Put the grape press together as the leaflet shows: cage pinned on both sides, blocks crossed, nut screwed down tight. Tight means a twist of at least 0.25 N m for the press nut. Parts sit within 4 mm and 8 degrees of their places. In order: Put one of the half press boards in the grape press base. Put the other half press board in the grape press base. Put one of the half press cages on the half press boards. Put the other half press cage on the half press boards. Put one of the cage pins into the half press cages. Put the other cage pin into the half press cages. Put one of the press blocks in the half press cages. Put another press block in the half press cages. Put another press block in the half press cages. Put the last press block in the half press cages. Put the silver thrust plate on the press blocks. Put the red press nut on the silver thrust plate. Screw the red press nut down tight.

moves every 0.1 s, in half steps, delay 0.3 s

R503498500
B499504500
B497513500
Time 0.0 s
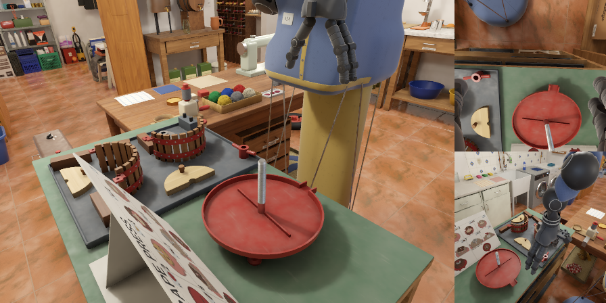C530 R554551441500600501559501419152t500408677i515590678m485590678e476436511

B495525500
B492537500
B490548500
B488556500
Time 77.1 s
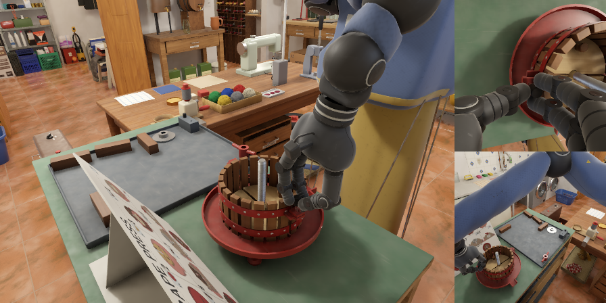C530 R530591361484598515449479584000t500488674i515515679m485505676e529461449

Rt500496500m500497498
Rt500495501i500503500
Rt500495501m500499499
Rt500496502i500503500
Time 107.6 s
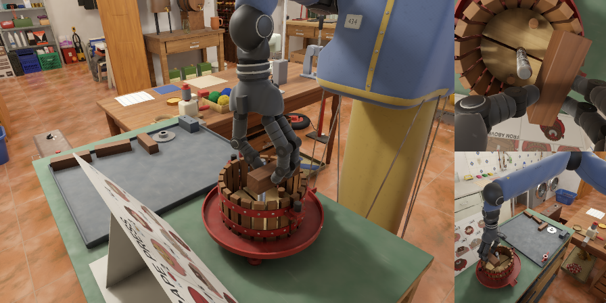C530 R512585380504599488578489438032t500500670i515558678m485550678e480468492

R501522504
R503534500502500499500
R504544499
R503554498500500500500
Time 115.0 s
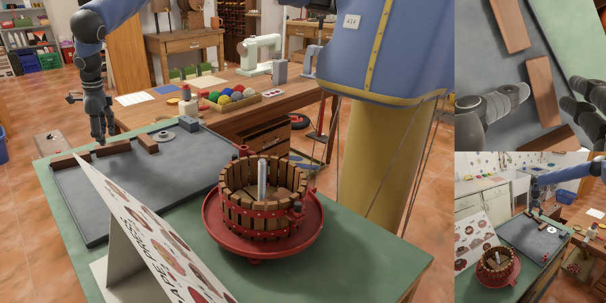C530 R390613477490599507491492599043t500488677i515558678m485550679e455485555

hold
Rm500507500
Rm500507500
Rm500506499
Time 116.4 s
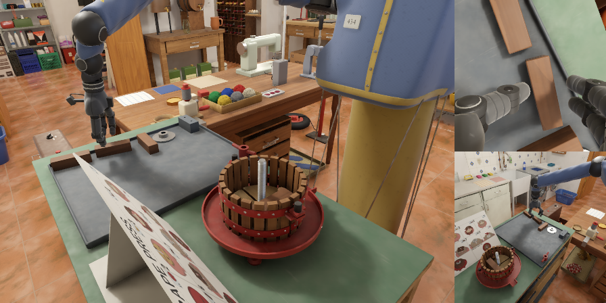C530 R391614477489599507491492599048t500488677i515555678m485563678e455485555

R504520499e498520490
R504508499
R503500498
hold
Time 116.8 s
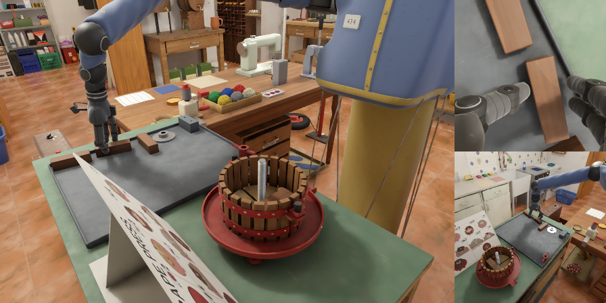C530 R391621477489599507491492599048t500488677i515555678m485563678e454492557

hold
Rt500509496i500493500m500493501
hold
Rt500509495i500493499m500493500
Rt500507496i500494500m500493500
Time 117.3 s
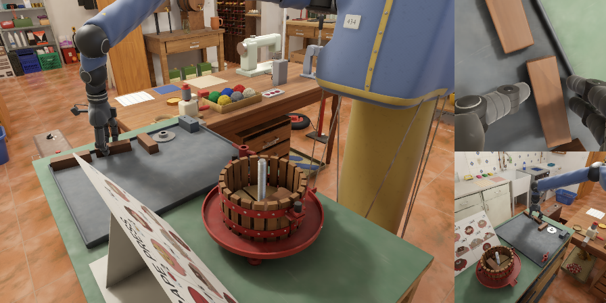C530 R391622477489599507491492599048t500489677i515555678m485562678e454493557

Rt500508495i500494500m500493500
Rt500509495m500493500
Rt500509495
Rt500509495
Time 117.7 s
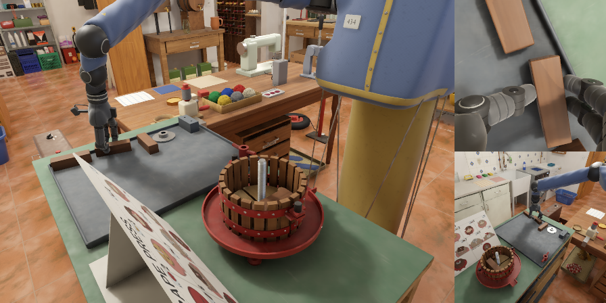C530 R391622477489599506491493599033t500497673i515548678m485556679e454493557

hold
Rt500509495
hold
hold
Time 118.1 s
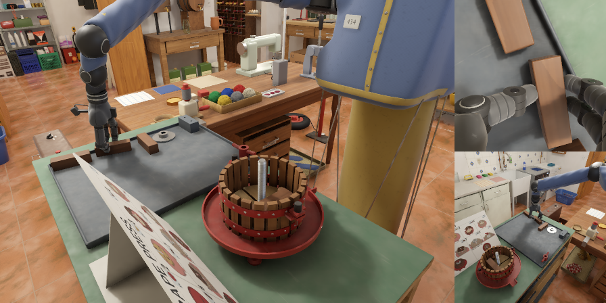C530 R391622477489599506491493599032t500498672i515549678m485556679e454493557

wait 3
R504494499
hold
hold
R503496500
R503492500
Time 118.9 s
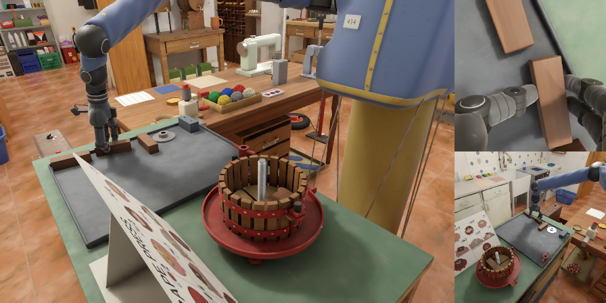C530 R391622477489599506491493599032t500499671i515549678m485556679e454493557

R503474500
R506452498
R514426492
R526408484500498500500
R551408464
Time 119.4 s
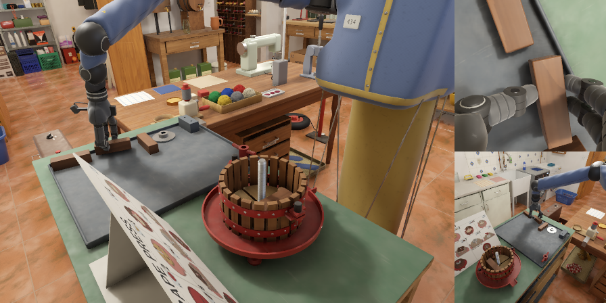C530 R391619477489599506491493599032t500499671i515549678m485556679e454492557

R576422444502496499500
R595446430502496499500e510470461
R603464425502496499500e508478453
R607476422502496499500e508488448
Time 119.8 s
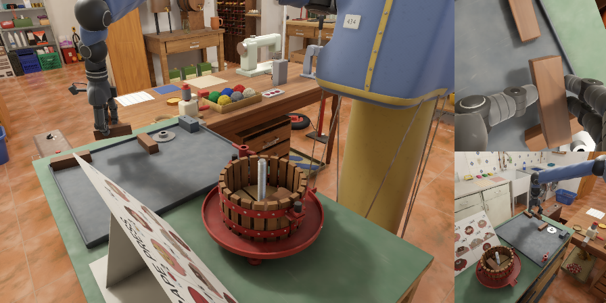C530 R398603472488599506490493599032t500499671i515549678m485557679e455483559

R606476421502496499500e511482443
R607478422500496497500e520462432
R608476421499496498500e524458429
R608476424500496500500
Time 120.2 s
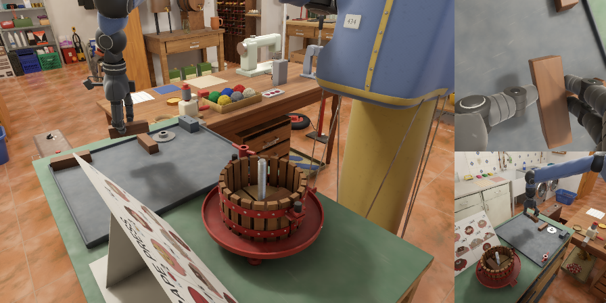C530 R418596456488599506487493599032t500499671i515549678m485556679e457477552

R606476425502494499500
R605476423500494497500
R605478423e531472422
R605476423499496498500e542458417
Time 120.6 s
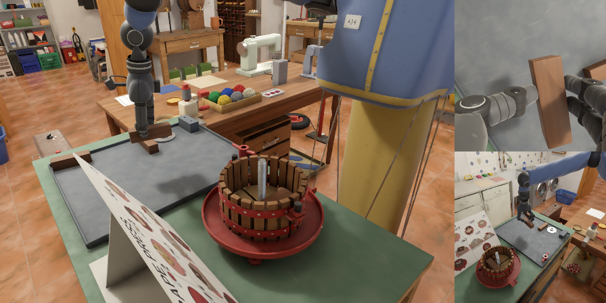C530 R440591439487599505484493598032t500499671i515549678m485556679e462469538

R606474425500494500500e542466417
R608476424500494500500e537486420
R605476423500496500500e537494420
R605478423499496498500e541494420
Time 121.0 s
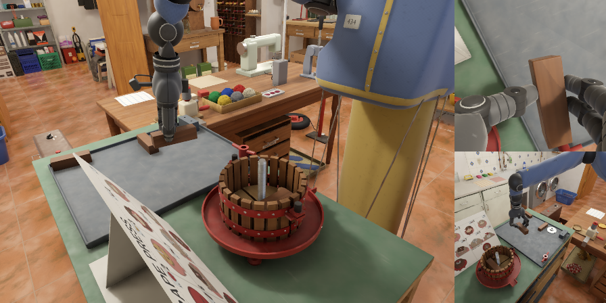C530 R461587423488599505481493598032t500499671i515549678m485557679e468463522

R605476423500496497500e560468416
R607476422500496500500e568464413
R606476425500496500500e563480416
R600482430e551500427
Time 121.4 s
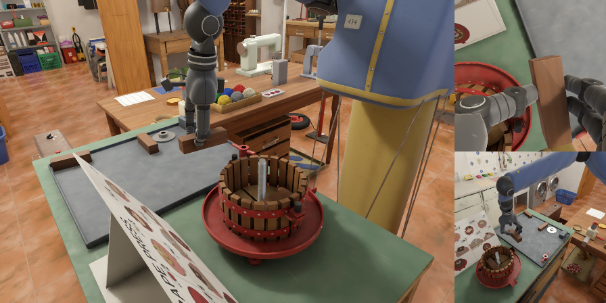C530 R482583407488599505478493597032t500499671i515549678m485557679e476459506

R585492440499498498500
R557514460
R533532477500498500500
R511526492
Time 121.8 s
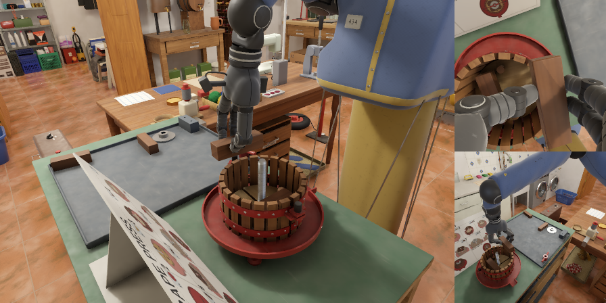C530 R503579391487599505476492597032t500499671i515549678m485557679e490453488

R506508498
hold
hold
hold
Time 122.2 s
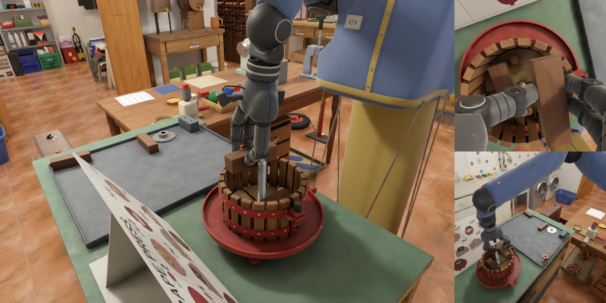C530 R508584387487599505475492596032t500499671i515549678m485557679e494457481

hold
R502500499
hold
hold
hold
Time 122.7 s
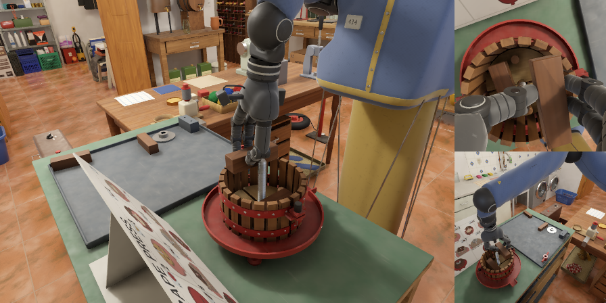C530 R508584387488599504475493596032t500499671i515549678m485557679e493457481

R508502497503498505500
R510508493506494508500
R511516492
R505522497502498503500
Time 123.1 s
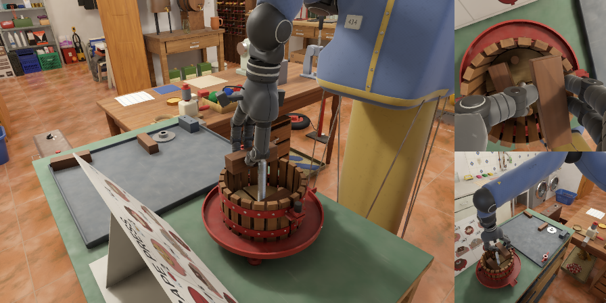C530 R508585387488599504475493596032t500499671i515549678m485557679e493457481

R501534502
R501544502
R503556500
R504560499
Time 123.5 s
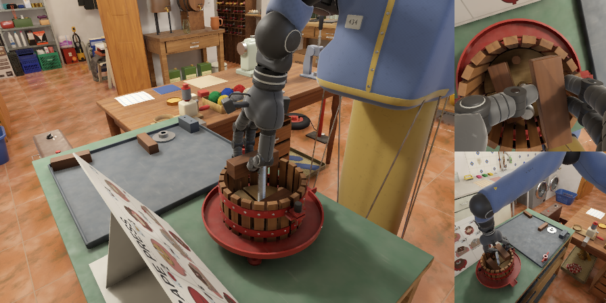C530 R509588386484598507473489596032t500499671i515549678m485557679e496459476

R504556499
R503548500e498534484
R501536502i500495500e499524488
R503522500
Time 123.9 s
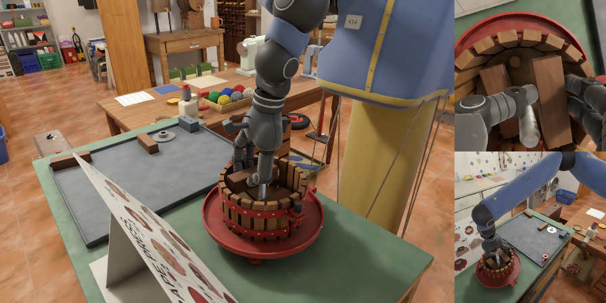C530 R509599386484598507472489595032t500499671i515549678m485557679e495466474

R503510500
hold
hold
hold
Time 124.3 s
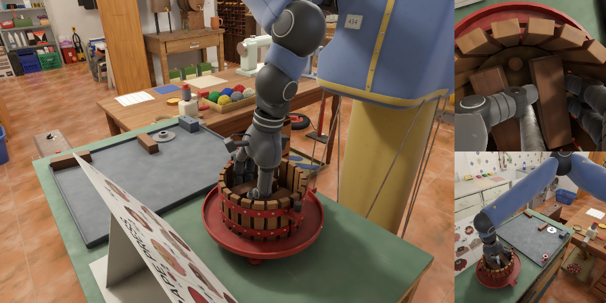C530 R509608386484598507472488595032t500499671i515550678m485557679e495471471

Rt500505498i500497500m500496500
hold
hold
Rt500498501i500499500m500499500
Ri500499500
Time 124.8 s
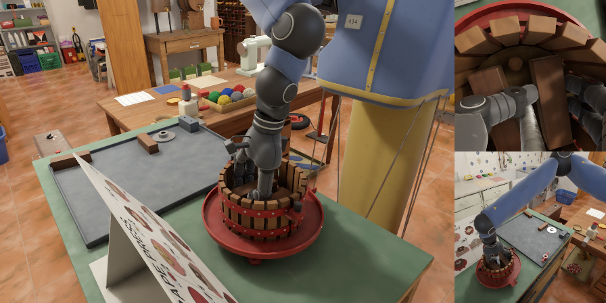C530 R509608386484598507472489595032t500499672i515550678m485557679e495471471

Rt500498501i500499500m500499500
Rt500498501i500501500
Rt500498501
Rt500498501
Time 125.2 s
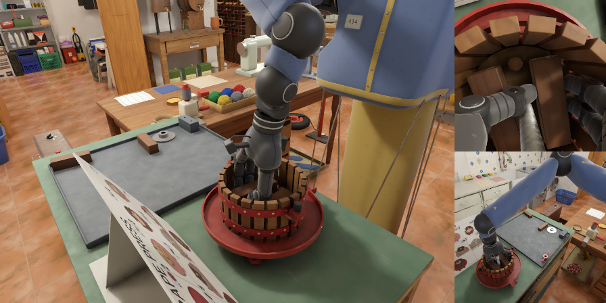C530 R509608386484598507472489595034t500497673i515550679m485557679e495471471

hold
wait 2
R503486500
R503470500
R503448500t500498501
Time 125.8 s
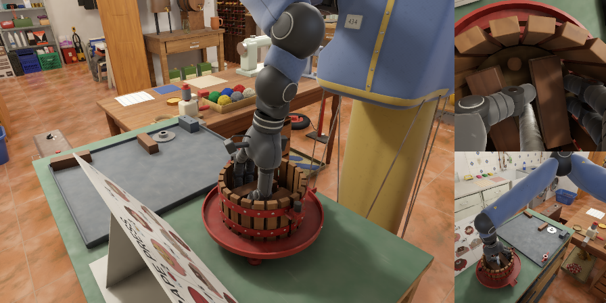C530 R509608386484598507472489595035t500495673i515550679m485557679e495471472

R504432502t500498501
R501426502t500497501
R501436502
R503462500t500497501
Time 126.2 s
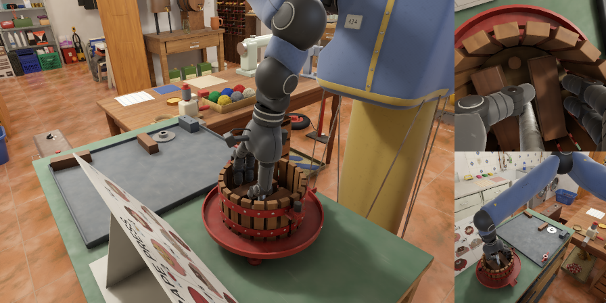C530 R509603386484598507472489595037t500494674i515550679m485557679e495468473

R504486499
hold
hold
R496478508500504500500
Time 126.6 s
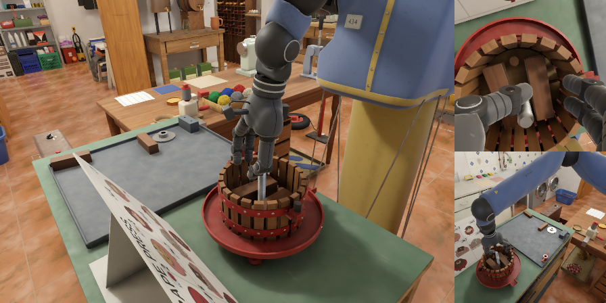C530 R509591386484598506472489595040t500491675i515550678m485556679e496460476

R485460520500506500500
R461464542502510499500
R440482564502514496500e457492560
R421496583502518496500e444498576
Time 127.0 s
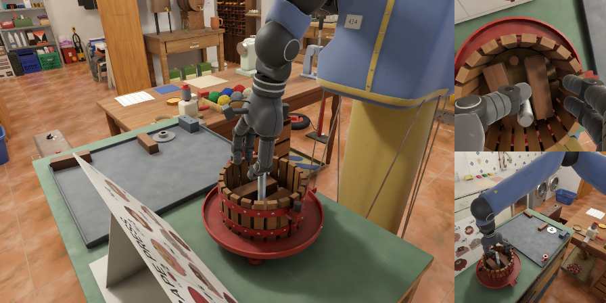C530 R509590387484598507473489596041t500490676i515550678m485556679e496460477

R414498590502520496500e440502584
R415496592501522494500e439506587
R417496590501524494500
R417498590502526496500
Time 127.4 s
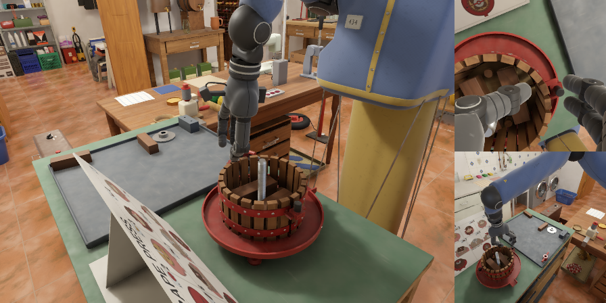C530 R497585399486599509482489598041t500490676i515550678m485556679e488456489

R414498590502528496500
R416496589501526494500e457512589
R414496590501528494500e461512591
R415496592501528494500e466514590
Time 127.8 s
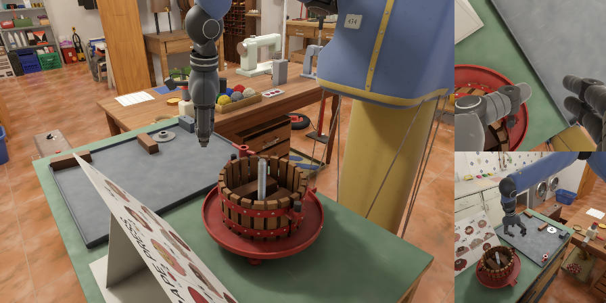C530 R479585419492599511499489599041t500490676i515550678m485556679e476457509

R415498592499528496500e469518591
R414496590499528496500e472518588
R413496591499528496500e475520586
R415496592499528496500e479520581
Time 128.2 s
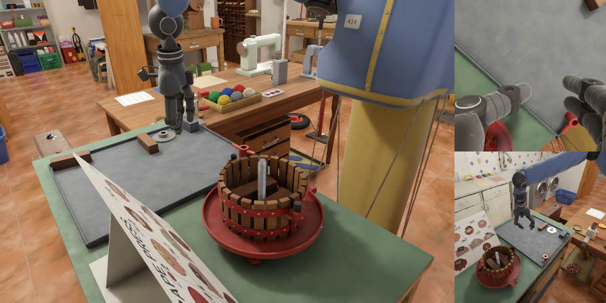C530 R462585438498599512518489598041t500490676i515550678m485556679e467459529

R418500592499526496500e482522579
R415508592499526496500e485524572
R417520588499524496500
R424544580499522498500
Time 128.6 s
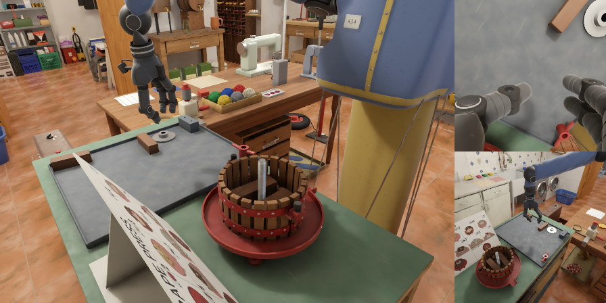C530 R444585457504599510537489592041t500490676i515550678m485556679e463462549

R437568567499520498500
R457586547499518498500
R475592530499516498500
R490580514498512501500e486552500
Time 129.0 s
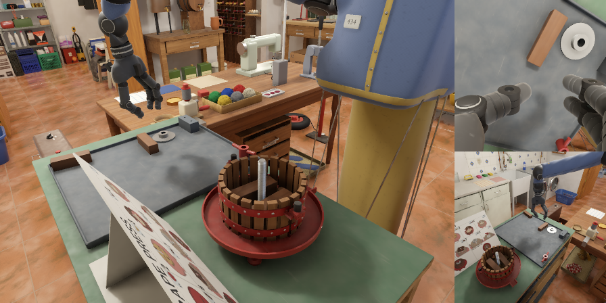C530 R427590475510599508552488585041t500490676i515550678m485556679e460468564

R498562504498506501500
R504532499
hold
R503496500
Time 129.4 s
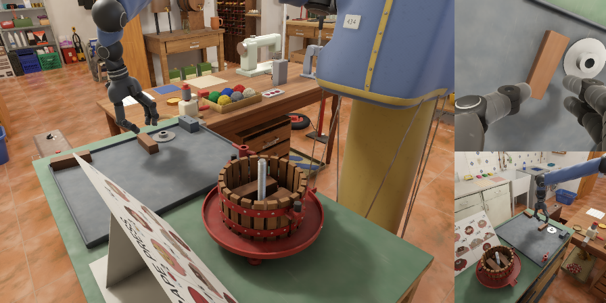C530 R420609483512599506561488578041t500490676i515550678m485556679e456480568

hold
hold
hold
R503496498
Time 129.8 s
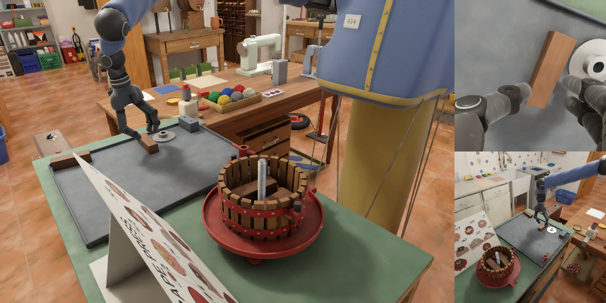C530 R420613483512599505562488578041t500490676i515550678m485556679e456482568

R503494498
hold
hold
hold
Ri500507500
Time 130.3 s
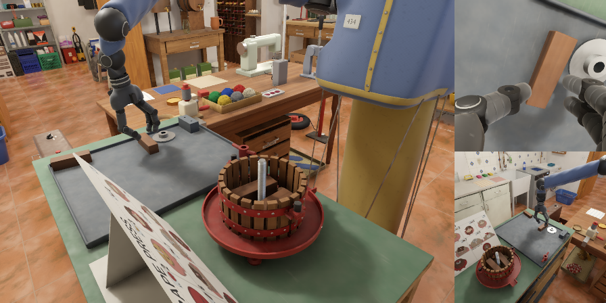C530 R420613483512599505562488578041t500490676i515550678m485556679e456482568

hold
Ri500507500
Ri500507500
Ri500507500
Ri500506499
hold
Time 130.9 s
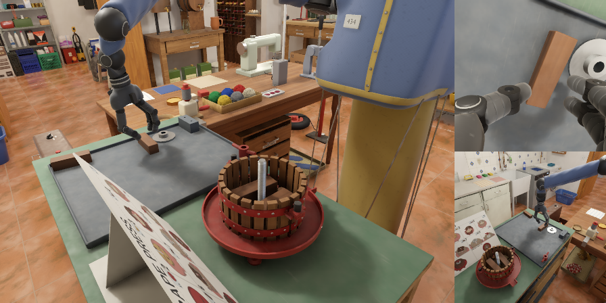C530 R420613483512599505562488578044t500490676i515557679m485556679e456482568

hold
hold
R504508499
R506520501500502500500
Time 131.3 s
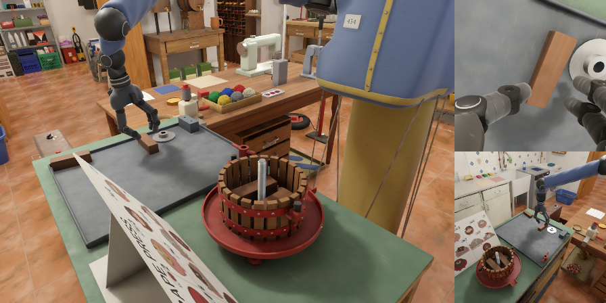C530 R420613483512599505562488578048t500490676i515564678m485556679e456482568

R507534503
R507538503
R506534501502500499500
R503520500
R503510500500500500500
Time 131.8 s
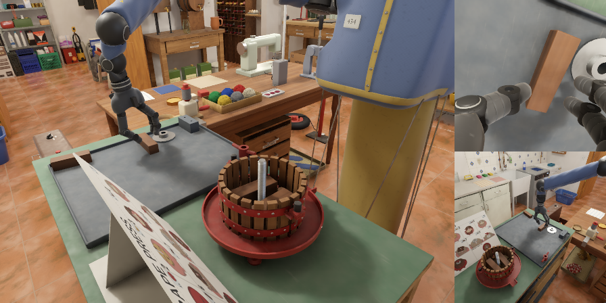C530 R420617483512599505562488577048t500490676i515565678m485556679e455484568

hold
hold
hold
R503496498t500509495i500493500m500493500
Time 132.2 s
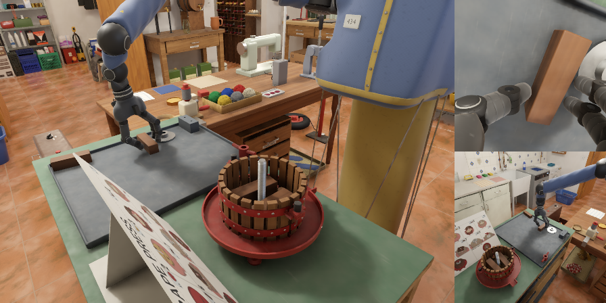C530 R420623483513599506562487577048t500490676i515565678m485556679e454488566

hold
Rt500509495i500493500m500493500
Rt500508496i500493500m500493500
Rt500508496i500493500m500493500
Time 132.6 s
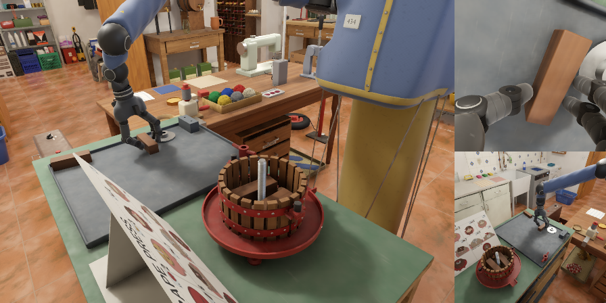C530 R420623483513599506562487577040t500495673i515561678m485553679e454488566

Rt500508495
Rt500508495
Rt500508495
hold
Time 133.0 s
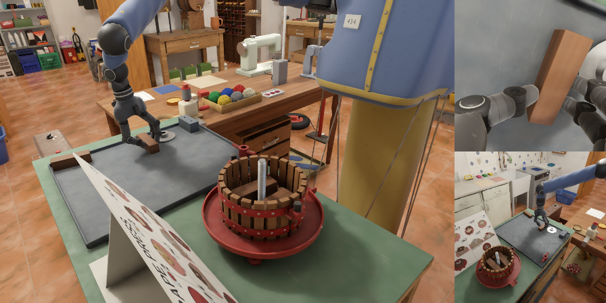C530 R421623483513599506562487577032t500499671i515558678m485550679e454488566

hold
R503474500
R504448499
R513418494e510458503
R525402487e512450499
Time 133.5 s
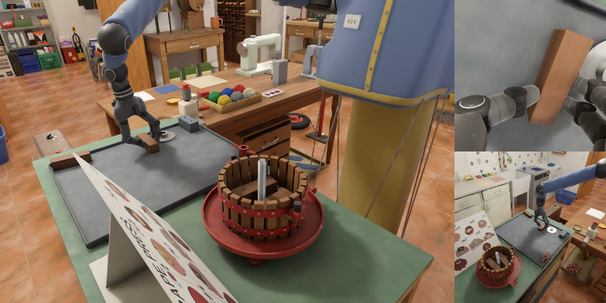C530 R420623483513599506562487577032t500500670i515558678m485550679e454488566

R548396471e513448498
R572406456e511456488
R593428441e509468474
R606448432e506476464
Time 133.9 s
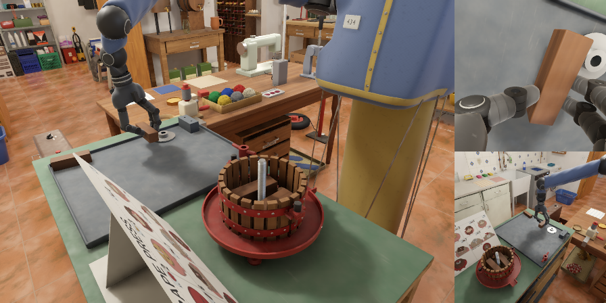C530 R422609482512599505562488577032t500500670i515558678m485550679e456480569

R614464429e505486455
R615468427e505488448
R611470424e506490442
R611470422500502497500e507490434
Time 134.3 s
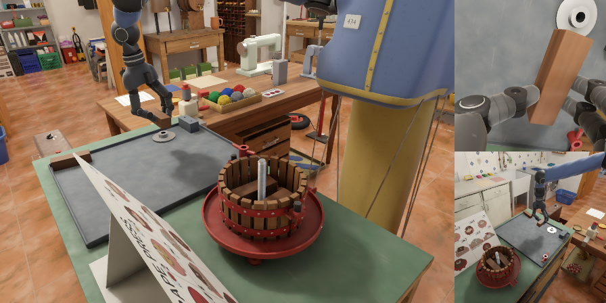C530 R439594471512599505563488577032t500500670i515558678m485550679e459471566

R609470418e509490430
R608470414e512490423
R603470413e517488417
R599470411e531464409
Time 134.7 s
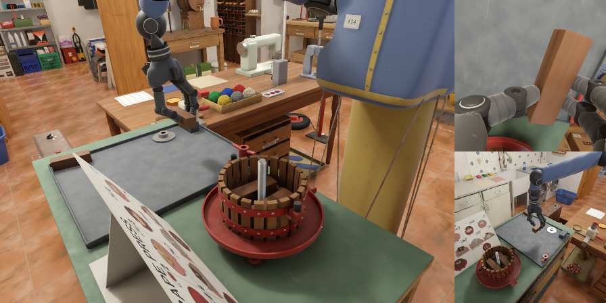C530 R462588455512599506563488577032t500500670i515558678m485550679e460468554

R597470405e538458402
R591468404e537474403
R588470399e535490404
R582472398e538496402
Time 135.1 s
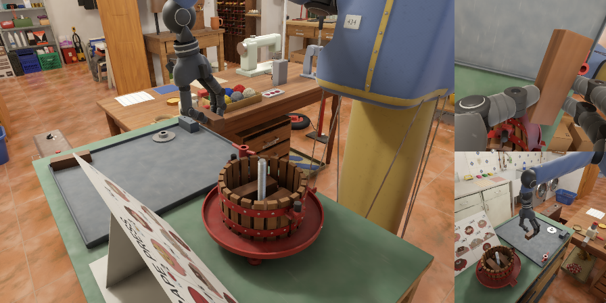C530 R483582437512599506563488576032t500500670i515558678m485550679e465463536

R580470395499502498500e544496400
R579472393e549498399
R579474390e555502398
R577484394e558508398
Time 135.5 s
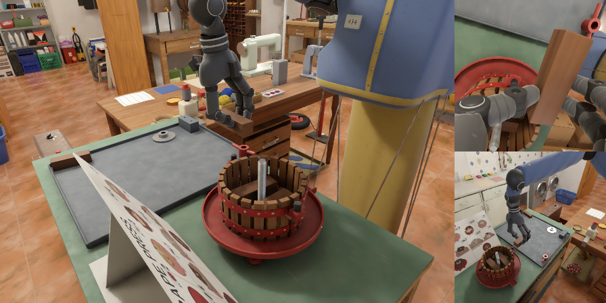C530 R500576416513599506563487576032t500500670i515558678m485550679e473458515

R566516409e547526411
R551548430e533540425
R528564460
R511558485
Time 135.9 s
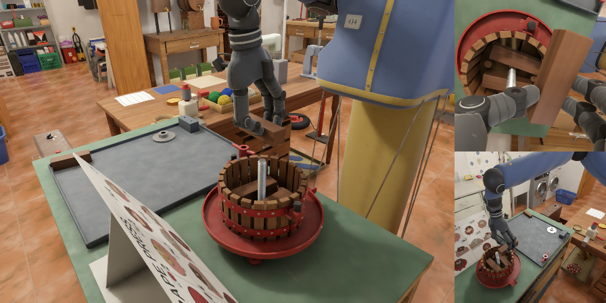C530 R515572393513599506564487576032t500500670i515558678m485550679e485457493

R502534499
hold
R503498500
hold
